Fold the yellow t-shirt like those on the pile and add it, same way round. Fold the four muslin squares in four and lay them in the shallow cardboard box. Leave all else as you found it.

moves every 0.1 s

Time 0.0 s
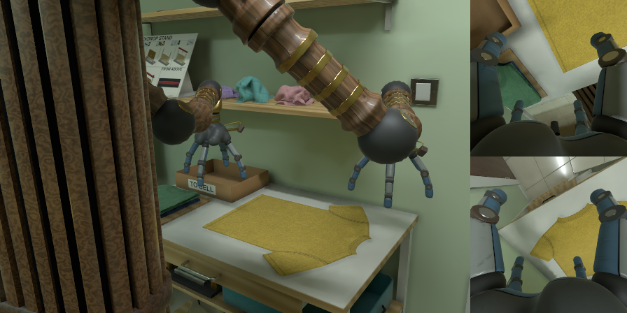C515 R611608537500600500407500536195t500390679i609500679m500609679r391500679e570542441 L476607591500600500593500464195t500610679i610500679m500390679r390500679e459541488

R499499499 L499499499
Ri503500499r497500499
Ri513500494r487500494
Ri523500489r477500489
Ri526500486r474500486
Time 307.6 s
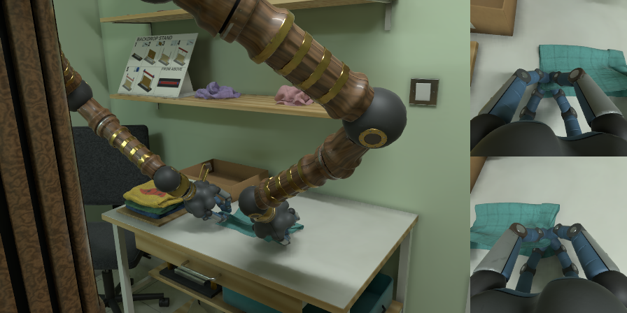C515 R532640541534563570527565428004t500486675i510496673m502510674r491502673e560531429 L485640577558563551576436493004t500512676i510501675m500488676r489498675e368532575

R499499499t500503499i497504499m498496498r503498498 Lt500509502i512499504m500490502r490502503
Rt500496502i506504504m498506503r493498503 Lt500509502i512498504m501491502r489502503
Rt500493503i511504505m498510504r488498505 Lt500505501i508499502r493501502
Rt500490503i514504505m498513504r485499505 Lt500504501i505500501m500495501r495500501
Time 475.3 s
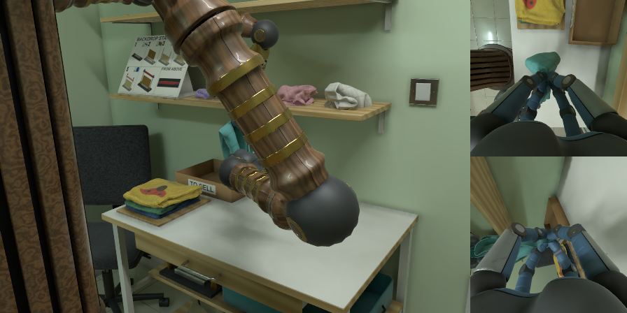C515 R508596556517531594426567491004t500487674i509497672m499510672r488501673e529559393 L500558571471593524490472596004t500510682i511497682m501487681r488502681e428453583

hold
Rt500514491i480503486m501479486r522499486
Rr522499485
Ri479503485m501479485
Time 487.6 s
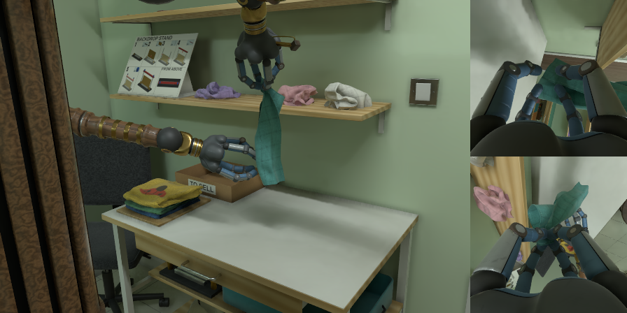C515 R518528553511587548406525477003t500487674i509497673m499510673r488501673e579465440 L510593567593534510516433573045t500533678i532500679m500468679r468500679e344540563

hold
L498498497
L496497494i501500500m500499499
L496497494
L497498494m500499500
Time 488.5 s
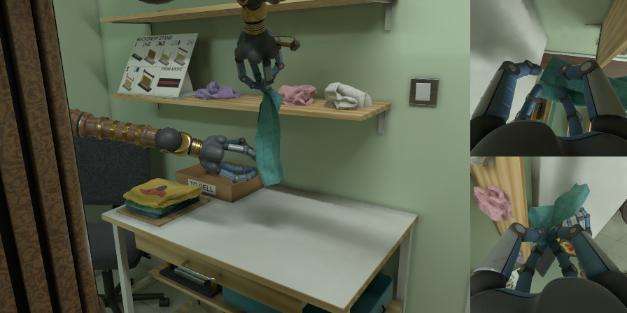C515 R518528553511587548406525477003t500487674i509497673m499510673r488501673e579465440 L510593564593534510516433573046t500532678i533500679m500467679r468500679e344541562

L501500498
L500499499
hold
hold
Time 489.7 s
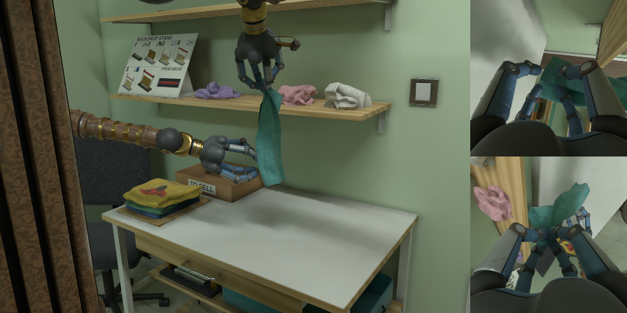C515 R518528553511587548406525477003t500487674i509497673m499510673r488501673e579465440 L511593564593534510516433573046t500532678i533500679m500467679r468500679e344541562

hold
L499499499499502499500t500501500
L499500500499505499500t500497499i496500498m500505498r504500498
L499500502500509499500t500499500i498500500m500502500r501500500
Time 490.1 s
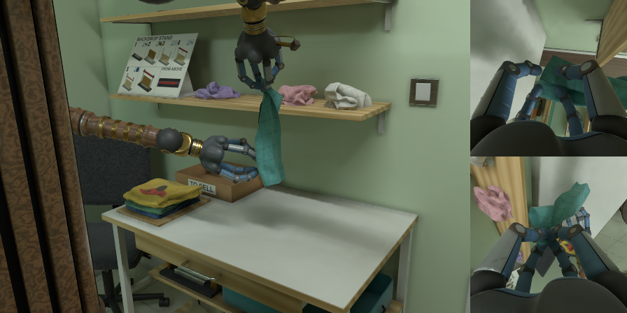C515 R518528553511587549406525477003t500487674i509497673m499510673r488501673e579465440 L511593564594533505520434572042t500531678i531500678m500469678r469500678e344540564

L500500503500512499500t500498500i496500499m500504499r504500499
L500500502500513499500t500493497i489500495m500512495r511500495
L499500502500513499500t500497501i498500501m500502501r502500501
L499499502500513499500t500499500i498500500m500502500r502500500
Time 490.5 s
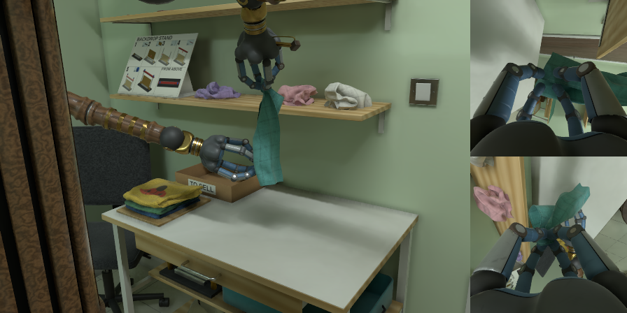C515 R518528553511587548406525477003t500487674i509497673m499510673r488501673e579465440 L511594565594532487532433567032t500527678i526500677m500475677r475500677e348530573

L500499502500512499500t500503502i505500503m500496503r495500503
L500500502500511499500t500499500i500500501m500501500r500500501
L500500501500510499500t500495498i494500497m500507497r506500497
L499499501500508500500t500499500i499500500m500501500r501500500
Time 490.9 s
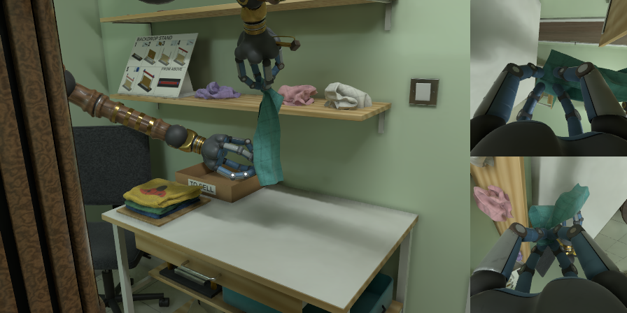C515 R518528553511587548406525477003t500487674i509497673m499510673r488501673e579465440 L511594565591531472542433561028t500525677i524500677m500478677r476500677e354524579

L499499500500505500500t500497499i495500498m500505498r505500498e512491508
Lt500502501i503500502m500495502r496500502
Lt500502501i503500502
L499499500500500500500r496500502
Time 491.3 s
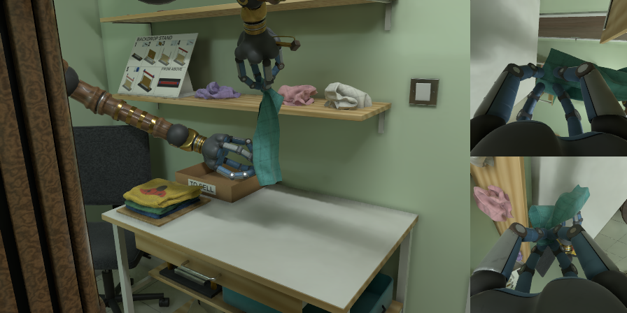C515 R518528553511587548406525477003t500487674i509497673m499510673r488501673e579465440 L511594565590530469544433560033t500527678i526500678m500474678r474500678e356521581

hold
L500500499
hold
hold
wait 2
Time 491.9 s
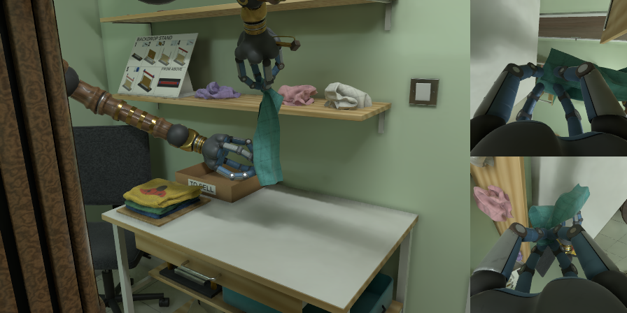C515 R518528553511587548406525477003t500487674i509497673m499510673r488501673e579465440 L511594565590530469544433560035t500528678i527500679m500473678r473500679e356521581

hold
hold
L500499500
L500499502t500497499i495500498m500504498r505500498
L501499503t500499500i499500500m500500501r501500500
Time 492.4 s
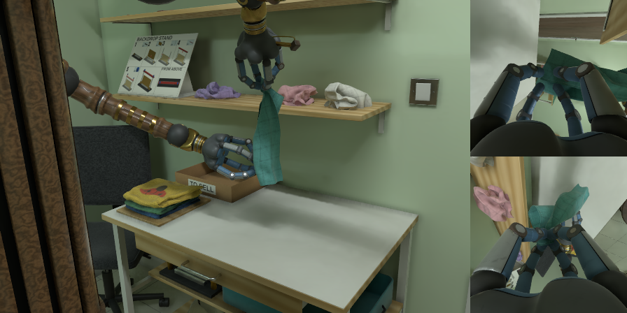C515 R518528553511587548406525477003t500487674i509497673m499510673r488501673e579465440 L511594566590531469544433560032t500526678i525500678m500475678r475500678e356521581

L502499504t500498499i496500499m500503499r503500499
L502499504t500500501i502500501m500499501r499500501
L501499504t500498500i497500499m500503499r503500499
L501500504t500500501i502500501m500499501r499500501
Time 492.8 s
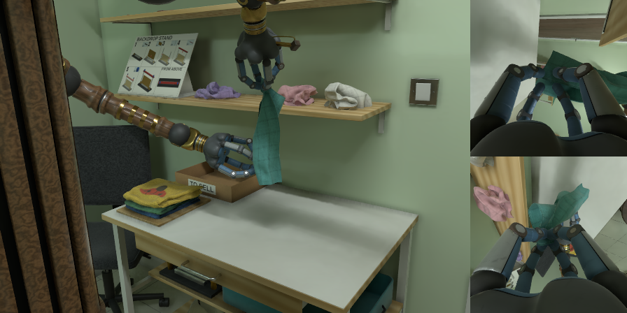C515 R518528553511587548406525477003t500487674i509497673m499510673r488501673e579465440 L512594568590530469544433560029t500525678i524500678m500476678r476500678e357521582

L501500503
L501499502r498500501
Lt500501500
L500499500
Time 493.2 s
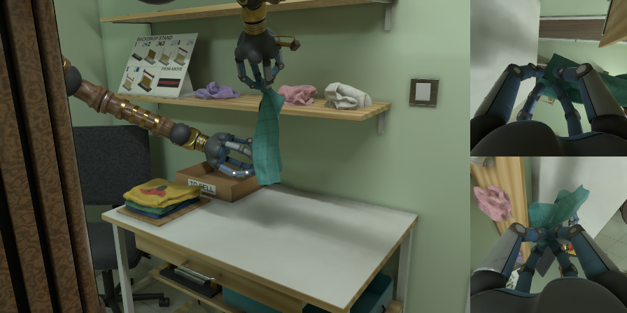C515 R518528553511587548406525477003t500487674i509497673m499510673r488501673e579465440 L512594570590531469544433560032t500526679i526500679m500475679r474500679e358521582

hold
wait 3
L496498499i501500500m500499500r499500500
L493497499t500502500i502500500m500497500r498500500
L490496500i502500500r498500500
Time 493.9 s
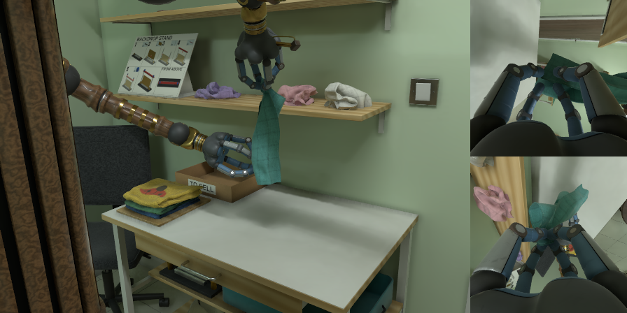C515 R518528553511587548406525477003t500487674i509497673m499510673r488501673e579465440 L510593570590530469544433560035t500527679i527500679m500473679r473500679e357520582

L488495500t500502500i503500500m500497500r497500500
L486495500t500502500
L486495500t500502500i503500500m500498500r497500500
L486495500t500502500m500498500
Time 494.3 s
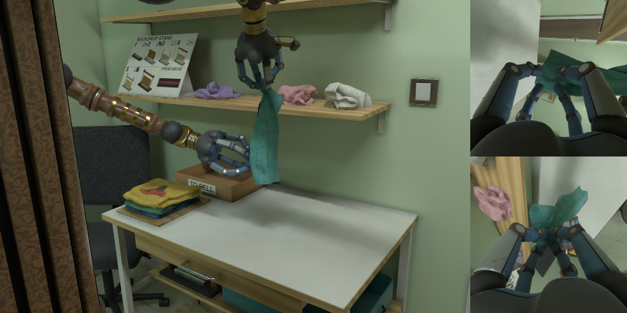C515 R518528553511587549406525477003t500487674i509497673m499510673r488501673e579465440 L504591570590531469543433560040t500530679i530500679m500470679r470500679e351518582

L487496500t500502500i503500500m500497500r497500500
L489496499t500502500
L490496500t500502500i502500500m500498500r498500500
L492497500
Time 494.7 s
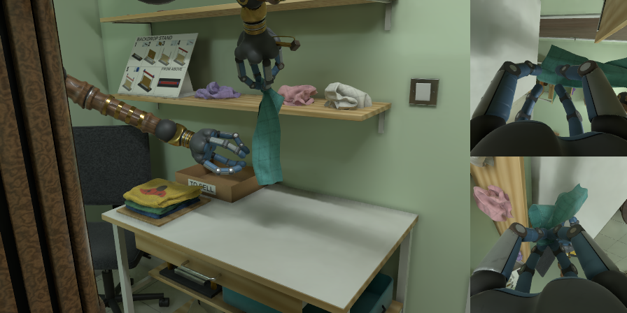C515 R518528553511587548406525477003t500487674i509497673m499510673r488501673e579465440 L500590570590531469544433560045t500532679i532500679m500468679r468500679e346517581

L494498500
L497498499
hold
L500499499
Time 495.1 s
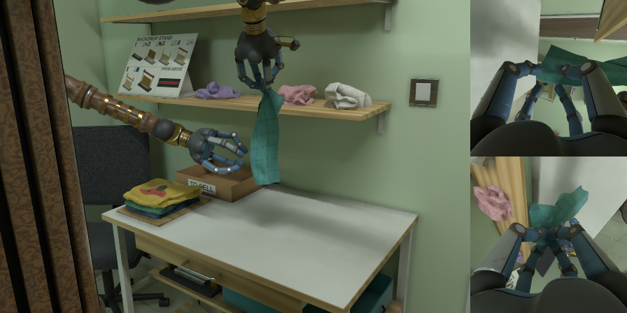C515 R518528553511587548406525477003t500487674i509497673m499510673r488501673e579465440 L498589570590530469544433560045t500533679i533500679m500467679r467500679e345516581

hold
hold
hold
hold
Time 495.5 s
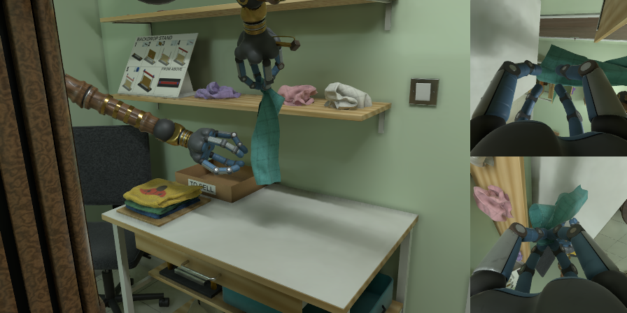C515 R518528553511587548406525477003t500487674i509497673m499510673r488501673e579465440 L499589570590530469544433560045t500533679i533500679m500467679r467500679e345516581

hold
hold
hold
hold
hold
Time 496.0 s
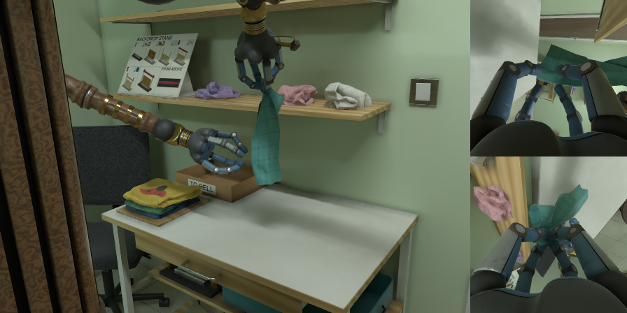C515 R518528553511587548406525477003t500487674i509497673m499510673r488501673e579465440 L499589570590530469544433560045t500533679i533500679m500467679r467500679e345516581

hold
hold
hold
hold
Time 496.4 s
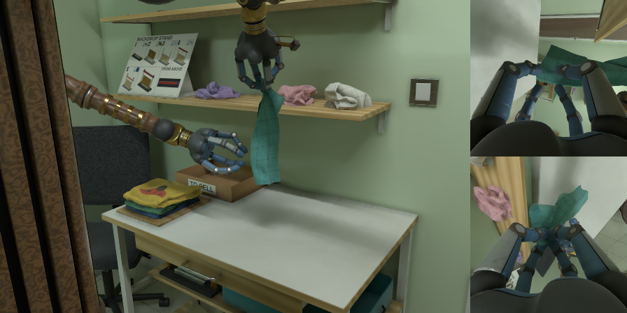C515 R518528553511587548406525477003t500487674i509497673m499510673r488501673e579465440 L499589570590530469544433560045t500533679i533500679m500467679r467500679e345516581

hold
hold
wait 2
L500500499500499500500
L501500498500497499500t500499500i499500500m500501500r501500500
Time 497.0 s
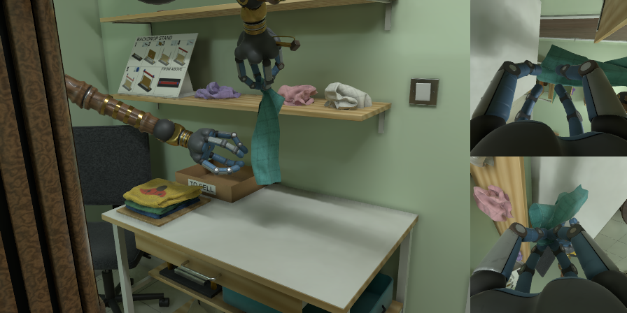C515 R518528553511587548406525477003t500487674i509497673m499510673r488501673e579465440 L499590571590530470543433561045t500533679i533500679m500467679r467500679e345516581

L502501497500495499500
L503502497500494499500
L503502498500494499500
L503502498500493499500i499500500r501500500
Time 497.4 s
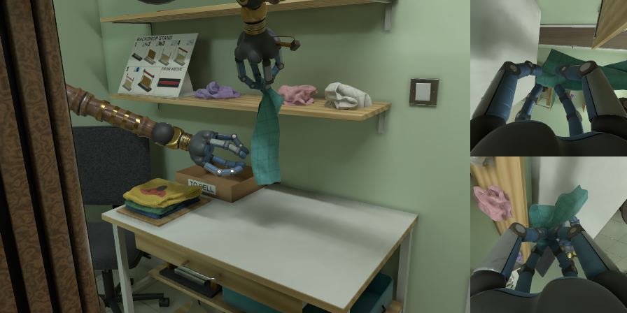C515 R518528553511587548406525477003t500487674i509497673m499510673r488501673e579465440 L500591570593529478536432564044t500532679i532500679m500468679r468500679e342522577

L503502497500493499500
L503502497500493499500
L503501497500494500500
L502501498500495500500t500499500i499500500m500501500r501500500
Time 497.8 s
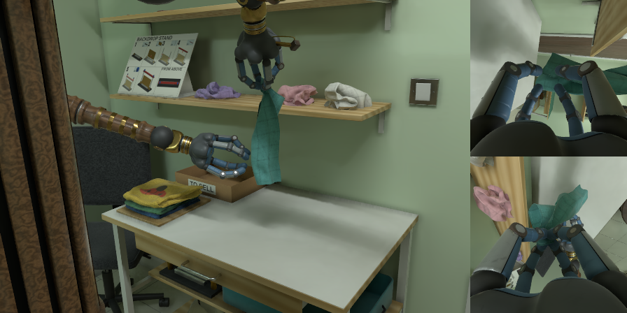C515 R518528553511587548406525477003t500487674i509497673m499510673r488501673e579465440 L502592570595528487529432568044t500532679i531500679m500468679r469500679e340529572

L501501499500496499500
L501500498500497499500
hold
Li501500500
hold
Lr499500500
hold
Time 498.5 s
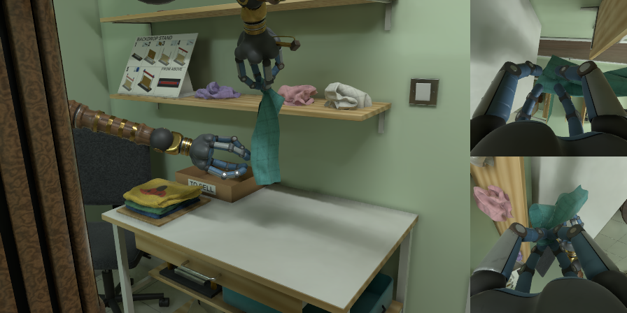C515 R518528553511587548406525477003t500487674i509497673m499510673r488501673e579465440 L502592570596527490526432569042t500531679i531500679m500469679r470500679e339532568

L501501496
L502502493500499500500i499500500r501500500
L504502491r501500500
L506502490500498499500
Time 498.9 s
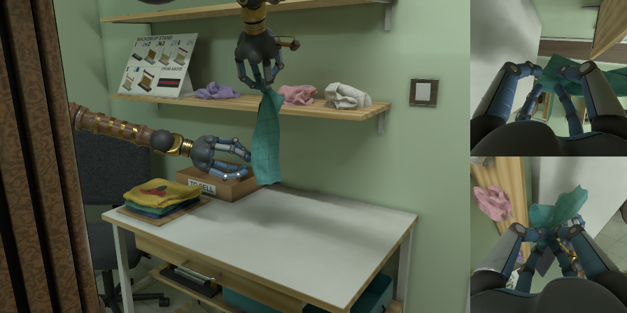C515 R518528553511587548406525477003t500487674i509497673m499510673r488501673e579465440 L503593568596527491526432569042t500531679i531500679m500469679r470500679e340534567

L507503491
L507503493500498499500
L507501495t500497498i495500498m500505498r505500498
L508501495t500499500i499500500m500501500r501500500
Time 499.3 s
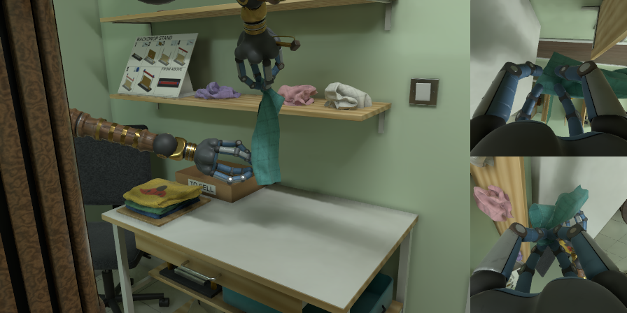C515 R518528553511587548406525477003t500487674i509497673m499510673r488501673e579465440 L507594565596526494523432570040t500530678i529500678m500470678r471500678e341539564

L509500497t500498499i497500499m500503499r503500499
L509500499t500500501i501500501m500499501r499500501
L510500502t500499499i497500499m500502499r503500499
L511500503t500500501i501500501m500499501r499500501
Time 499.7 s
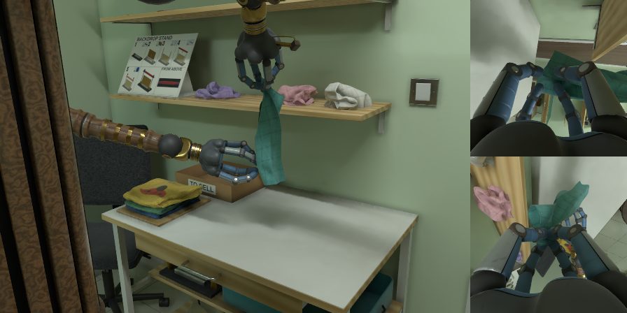C515 R518528553511587548406525477003t500487674i509497673m499510673r488501673e579465440 L511595565596526494523432570037t500529678i528500678m500472678r472500678e346540564

L511499504
L510499504i502500501r498500501
L507499504
L504499502
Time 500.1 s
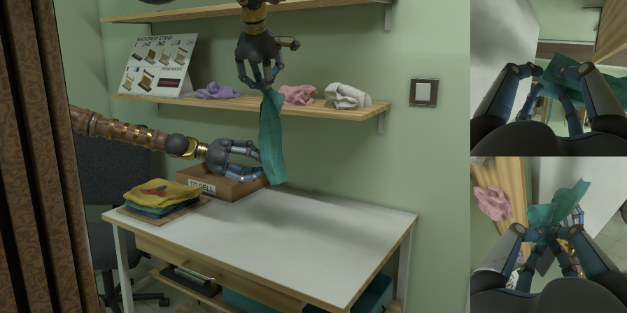C515 R518528553511587548406525477003t500487674i509497673m499510673r488501673e579465440 L516595567596526494523432570038t500529679i529500679m500471679r472500679e350540566

L502499501
hold
hold
hold
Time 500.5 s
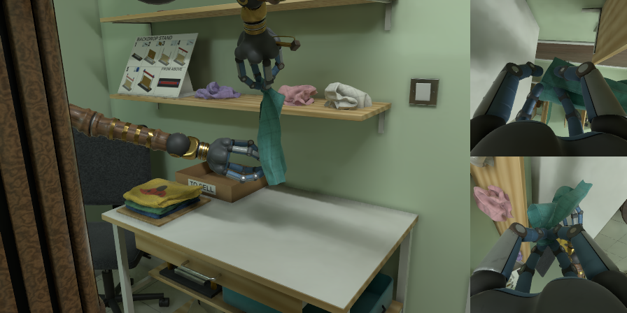C515 R518528553511587548406525477003t500487674i509497673m499510673r488501673e579465440 L517595568596526494523432570038t500529679i529500679m500471679r471500679e351540566

hold
hold
hold
hold
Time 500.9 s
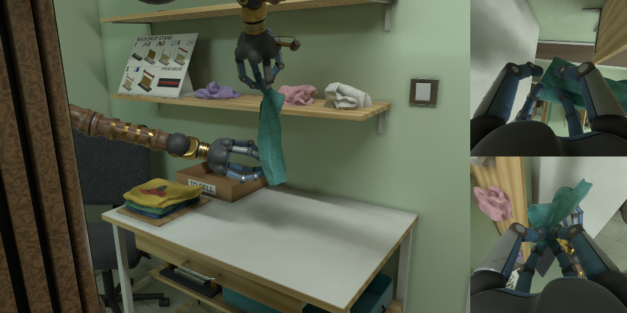C515 R518528553511587548406525477003t500487674i509497673m499510673r488501673e579465440 L517595568596526494523432570038t500529679i529500679m500471679r471500679e351540566

hold
hold
hold
hold
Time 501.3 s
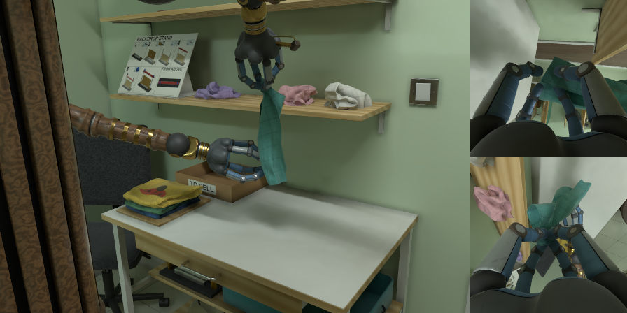C515 R518528553511587548406525477003t500487674i509497673m499510673r488501673e579465440 L517595568596526494523432570038t500529679i529500679m500471679r471500679e351540566

hold
hold
hold
hold
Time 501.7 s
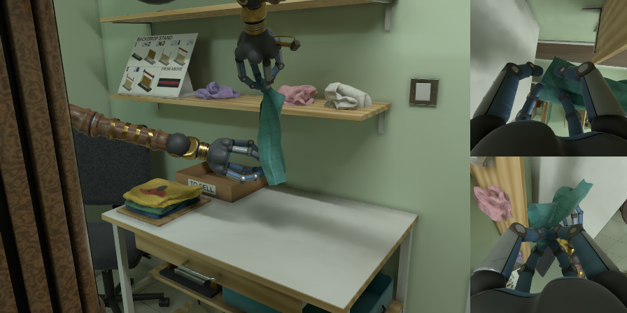C515 R518528553511587548406525477003t500487674i509497673m499510673r488501673e579465440 L517595568596526494523432570038t500529679i529500679m500471679r471500679e351540566

hold
Lt500497500i497500500m500503500r503500500
L500498499t500496498i495500498m500505498r505500498
Lt500489495i484500493m500516493r516500493
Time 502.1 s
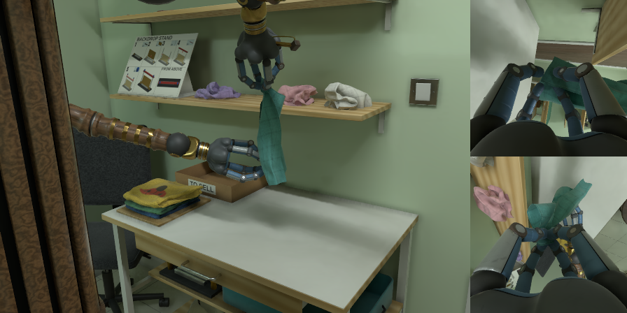C515 R518528553511587548406525477003t500487674i509497673m499510673r488501673e579465440 L517595568596526494523432570031t500525678i525500678m500474678r475500678e351540566

L501497499t500496500i496500500m500504500r504500500
Li500500502m500500502r500500502
L500498499t500501503i502500504m500498504r498500504
L500498499t500497501i498500501m500502501r502500501
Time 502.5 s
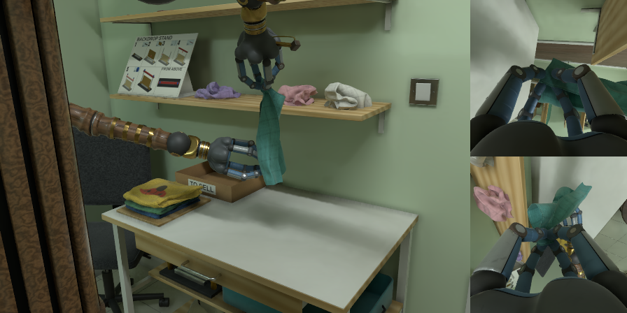C515 R518528553511587548406525477003t500487674i509497673m499510673r488501673e579465440 L517594568596526494523432570024t500522679i521500679m500478679r479500679e351539567

L500498499t500495500i495500500m500505500r504500500
L500498499t500495500i495500500m500506500r505500500
Lt500495500i495500500m500505500r505500500
Lt500498499i497500498m500503498r503500498
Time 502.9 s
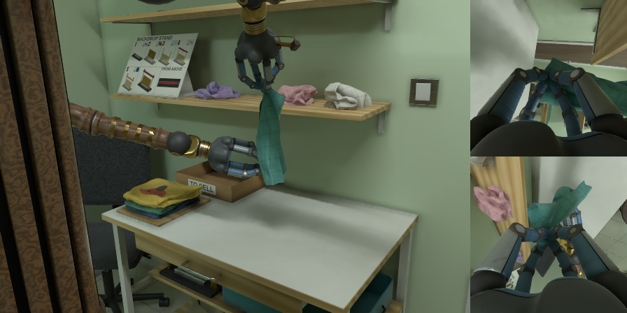C515 R518528553511587548406525477003t500487674i509497673m499510673r488501673e579465440 L517594568596526494523432570012t500515679i516500679m500484679r484500679e352539567

Lt500491495i487500493m500513493r513500493
Lt500486492i480500488m500520488r520500488
Lt500484491i478500486m500522486r523500486
Lt500480487i473499481m501527481r530501480
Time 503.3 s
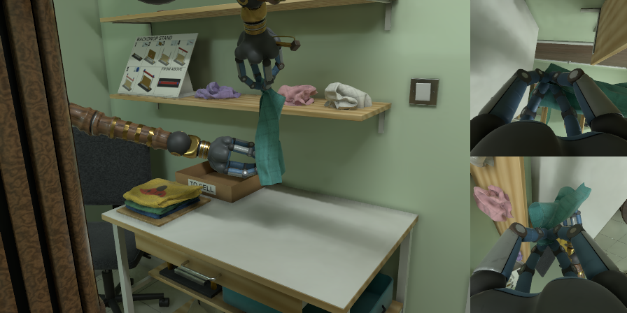C515 R518528553511587548406525477003t500487674i509497673m499510673r488501673e579465440 L517594568596526494523432570003t500512677i510501676m499490676r487498677e352539567

Lt500480486i473499480m501527480r531502478
Lt500480486
hold
Li473498480
